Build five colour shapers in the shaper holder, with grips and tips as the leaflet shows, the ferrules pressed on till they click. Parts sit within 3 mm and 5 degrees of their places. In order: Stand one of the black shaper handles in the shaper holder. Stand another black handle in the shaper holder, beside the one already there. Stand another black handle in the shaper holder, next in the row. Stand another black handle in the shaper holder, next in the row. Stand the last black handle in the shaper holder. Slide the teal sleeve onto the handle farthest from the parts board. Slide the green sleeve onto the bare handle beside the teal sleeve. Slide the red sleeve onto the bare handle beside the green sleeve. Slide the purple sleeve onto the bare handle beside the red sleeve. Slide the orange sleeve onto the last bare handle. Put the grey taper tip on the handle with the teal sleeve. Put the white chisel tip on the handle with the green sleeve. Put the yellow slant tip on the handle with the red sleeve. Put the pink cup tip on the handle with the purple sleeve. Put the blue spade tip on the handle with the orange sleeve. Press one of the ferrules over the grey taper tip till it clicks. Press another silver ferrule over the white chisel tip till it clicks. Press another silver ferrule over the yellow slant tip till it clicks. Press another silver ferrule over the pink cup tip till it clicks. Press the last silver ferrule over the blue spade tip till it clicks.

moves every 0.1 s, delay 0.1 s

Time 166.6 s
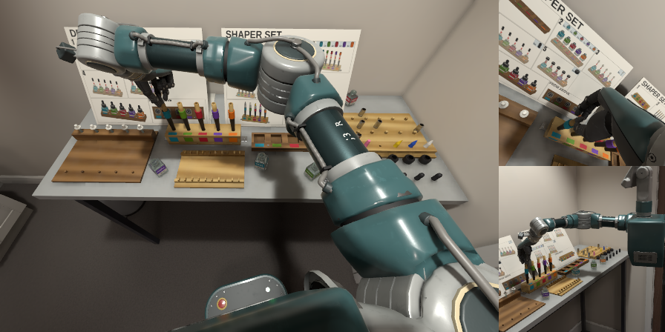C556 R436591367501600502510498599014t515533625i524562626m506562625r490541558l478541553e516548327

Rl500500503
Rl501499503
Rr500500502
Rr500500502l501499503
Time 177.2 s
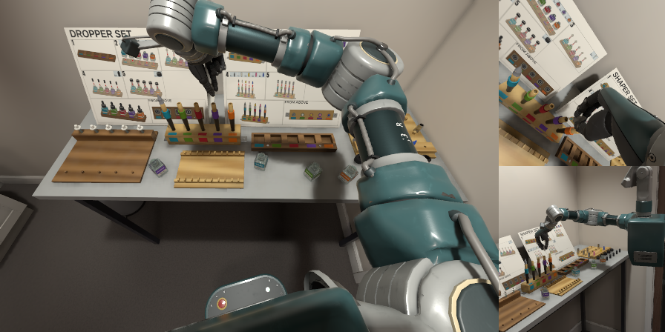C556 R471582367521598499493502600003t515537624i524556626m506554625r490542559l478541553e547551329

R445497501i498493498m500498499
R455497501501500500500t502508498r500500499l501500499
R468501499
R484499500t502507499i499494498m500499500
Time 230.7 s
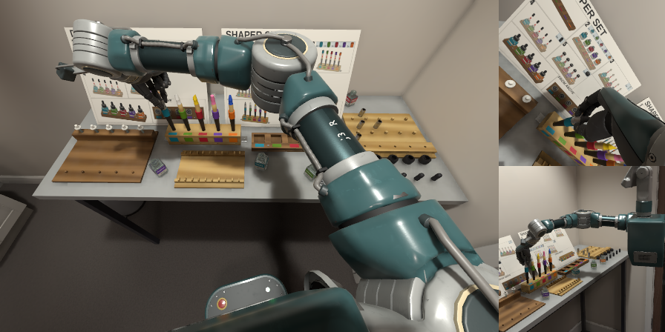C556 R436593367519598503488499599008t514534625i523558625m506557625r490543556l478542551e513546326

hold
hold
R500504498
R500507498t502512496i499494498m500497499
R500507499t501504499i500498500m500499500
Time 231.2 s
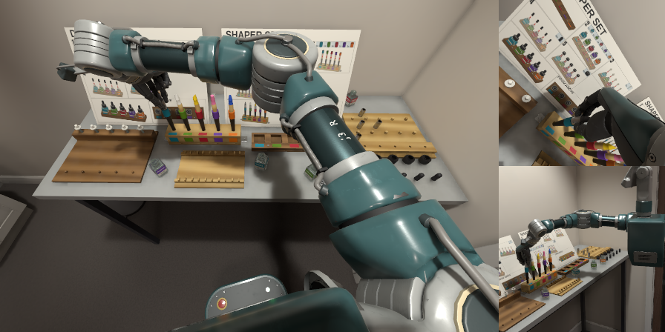C556 R436594367519598503488499599008t514534625i523558625m506557625r490543556l478542551e513547326

Rt500499500i500501500m500501500
Rt500498500
Rt500498500i500501500m500502500
Rt500498500i500502500m500503500
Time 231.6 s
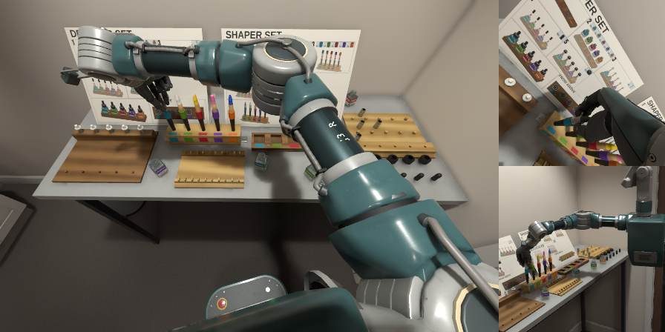C556 R436595367519598503488499599012t514532625i523560625m506558625r490543556l478542551e513548326

Rt500495500i500506500m500506500r500499501l500499501
Rt500493500i500508500m500508500r500499502l500500503
R500497499t501495499i500506500r500498506l500499504
R500485499r500499504l501498506
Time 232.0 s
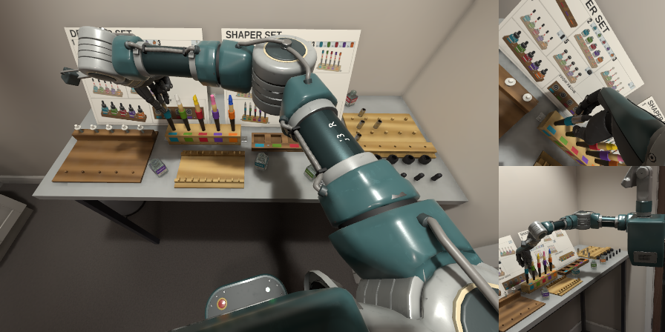C556 R436596367519598503488499599023t514527625i523565625m506564625r490543557l478541552e513548326

R500473499r500499506
R500466498m500501500r500499505l500500502
R502467498r500499503l500500502
R509473499500501501500r500500502
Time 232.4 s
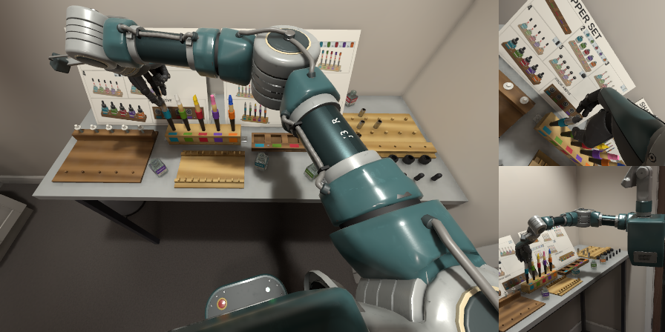C556 R436587367519598503488499599028t515525624i523568626m506568625r490541564l478540558e513544325

R519480501500502502500r500500501e519489504
R534487502500503502500e532493508
R546491503500503502500e545496509
R554495503500503503500e554500508
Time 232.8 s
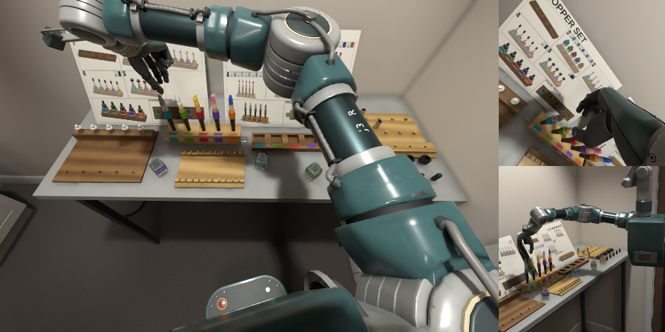C556 R443579368517599503490499600028t515525624i523568626m506568625r490540566l478540559e521539327

R557497503500503503500
R557499503499503502500
R557502503499502501500
R556504503499502501500
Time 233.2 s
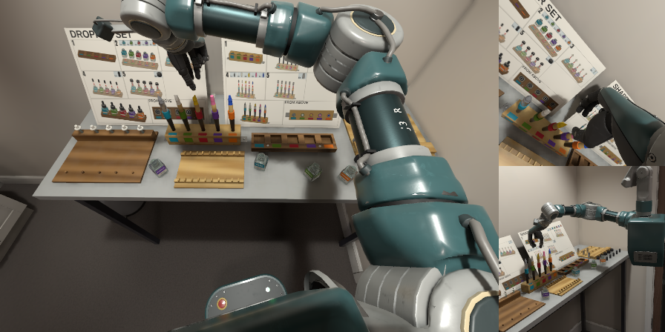C556 R465577369513599502495498600028t515525624i523568626m506568625r490540566l478540559e543540329

R557505503500502501500e555506490
R557505503500502502500e554504486
R557506503500502502500
R556507503499502501500
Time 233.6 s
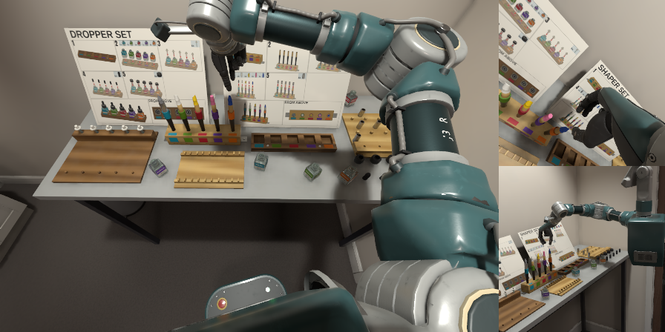C556 R489579371510599502497498600028t515525624i523568626m506568625r490540566l478540559e565543325

R556509503499502501500
R556509504500502501500
R556510503500502501500
R556511503500502502500e540507470
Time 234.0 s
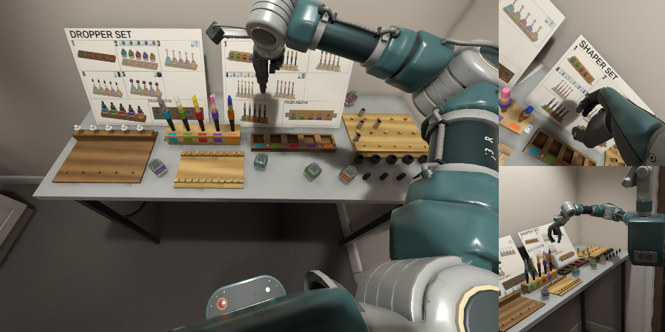C556 R511583373508600501500499600028t515525624i523568626m506568625r490540566l478540559e584547316

R555512503500502502500e539505467
R555513503500502501500
R555514503500502501500
R555515503500502501500
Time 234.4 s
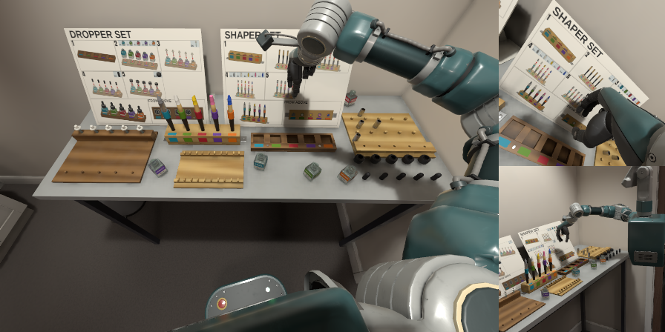C556 R534588375506600501503499600028t515525624i523568626m506568625r490540566l478540559e600550304

R555516503500502502500
R554518503500502502500
R554520503500502501500
R553521502500502501500
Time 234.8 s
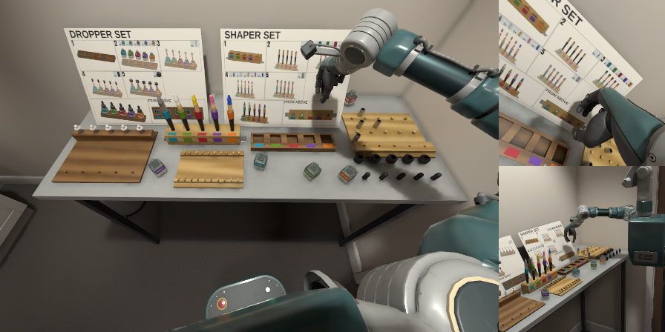C556 R556595377503600500505500600028t515525624i523568626m506568625r490540566l478540559e610553291

R552522502
R551524503501502501500
R550526503501502501500
R548527502500502501500
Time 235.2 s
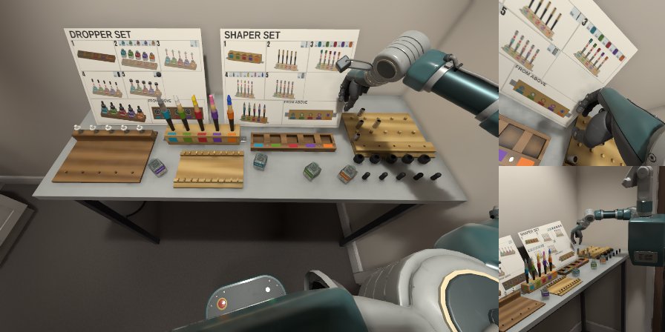C556 R577604378501600500507500600028t515525624i523568626m506568625r490540566l478540559e615554281

R544527502500501501500
R534522501500501501500
R524517500
R512508499
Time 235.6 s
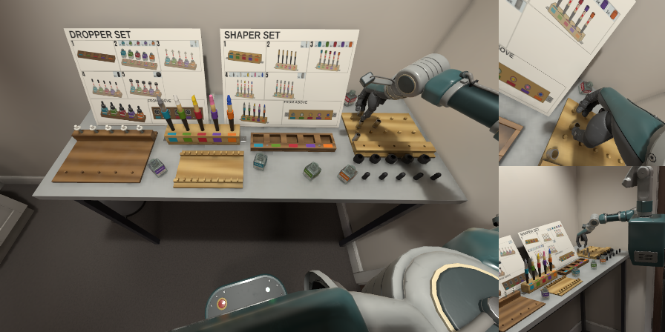C556 R595615380499600499509501600028t515525624i523568626m506568625r490540566l478540559e617554276

hold
hold
R498499499
hold
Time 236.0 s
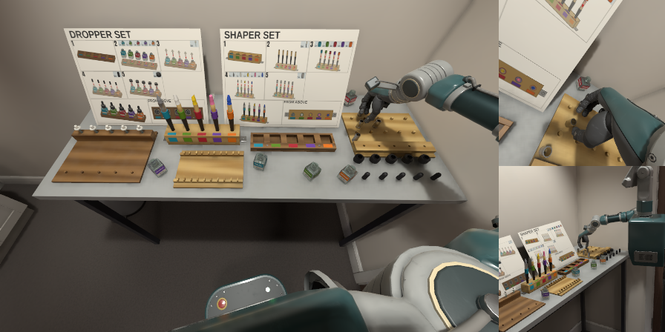C556 R598617380499600499510501600028t515525624i523568626m506568625r490540566l478540559e617555276

hold
hold
R498499499
R497499499
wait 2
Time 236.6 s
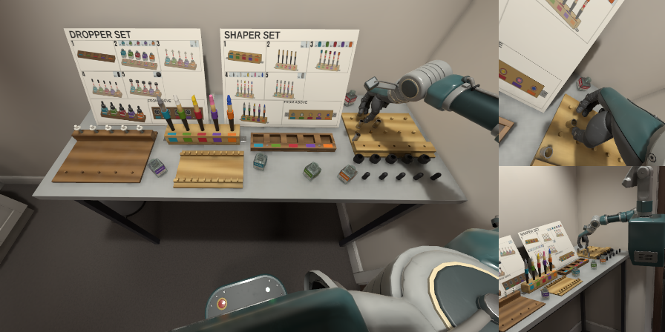C556 R598617380499600499510501600028t515525624i523568626m506568625r490540566l478540559e617555276

hold
R500506499t500504500i500495500m501496500
R500513498501500500500
R500517498m500496500
R500515498t500501500m500499500
